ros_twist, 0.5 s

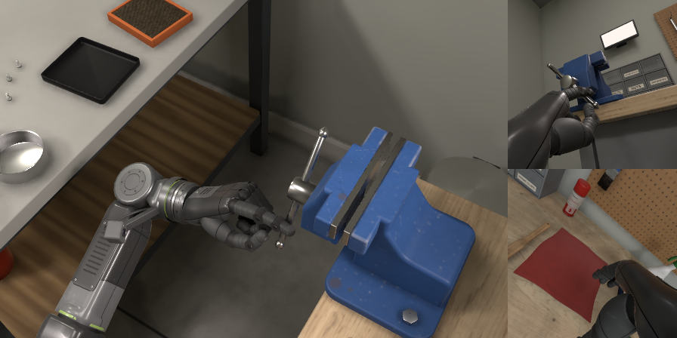R 469 14 1118, 0 0 -100, 100 0 0, 96, tips 15 -12 123, 21 106 124, 4 106 125, -13 107 122, -28 104 102. L 297 610 840, 93 -13 -34, -37 -31 -88, 0, tips 33 -78 95, 38 -122 115, 5 -40 64, -10 -37 59, -22 -37 55. Camera 476 282 1518, -32 51 -80, 85 52 0

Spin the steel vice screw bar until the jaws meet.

right_twist: {linear: {x: 0.000, y: 0.007, z: 0.000}, angular: {x: 0.00, y: 0.00, z: 0.00}}
right_gripper: {position: 0.096}
right_thumb: {thumb_x: 0.000, thumb_y: 0.000, thumb_z: 0.000}
right_index: {index_x: 0.000, index_y: 0.000, index_z: 0.000}
right_middle: {middle_x: 0.000, middle_y: 0.000, middle_z: 0.000}
right_ring: {ring_x: 0.000, ring_y: 0.000, ring_z: 0.000}
right_little: {little_x: 0.000, little_y: 0.000, little_z: 0.000}
left_twist: {linear: {x: 0.001, y: 0.169, z: 0.089}, angular: {x: 0.00, y: 0.00, z: 0.00}}
left_gripper: {position: 0.000}
left_thumb: {thumb_x: 0.000, thumb_y: 0.000, thumb_z: 0.000}
left_index: {index_x: -0.010, index_y: 0.025, index_z: 0.009}
left_middle: {middle_x: 0.000, middle_y: 0.000, middle_z: 0.000}
left_ring: {ring_x: 0.000, ring_y: 0.000, ring_z: 0.000}
left_little: {little_x: 0.000, little_y: 0.000, little_z: 0.000}
